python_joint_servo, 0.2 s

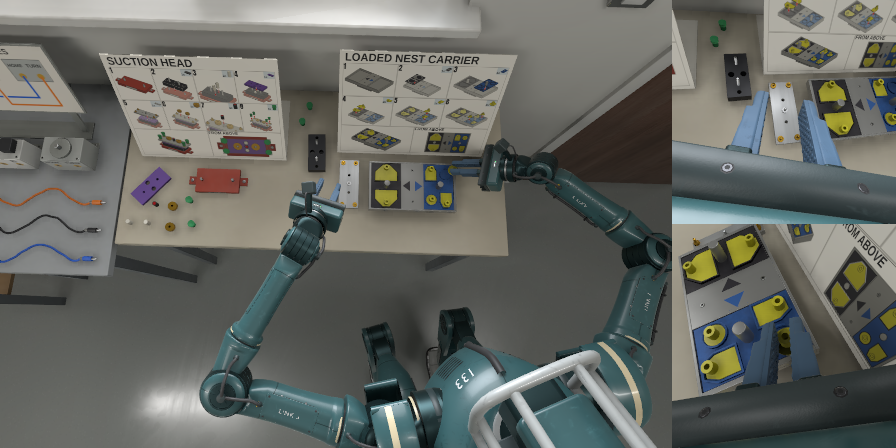R joints 78 47 -81 86 -68 41 -39, 595 -117 87, 37 73 -58, 89 -45 0, 12. L joints 103 66 -91 108 -96 47 18, 569 235 217, 70 -40 -60, -49 -87 0, 30. Torso joints 265. Base. Camera 291 276 1095, 21 -4 -98, -20 -98 0
right.servo_j([1.355, 0.815, -1.417, 1.502, -1.183, 0.723, -0.678])
right.gripper.move(0.012)
left.servo_j([1.803, 1.144, -1.594, 1.879, -1.671, 0.821, 0.311])
left.gripper.move(0.030)
torso.move(0.265)
base.move(0.000, 0.000, 0.000)

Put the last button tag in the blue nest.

right.servo_j([1.331, 0.772, -1.397, 1.449, -1.147, 0.756, -0.760])
right.gripper.move(0.000)
left.servo_j([1.803, 1.145, -1.593, 1.879, -1.670, 0.821, 0.310])
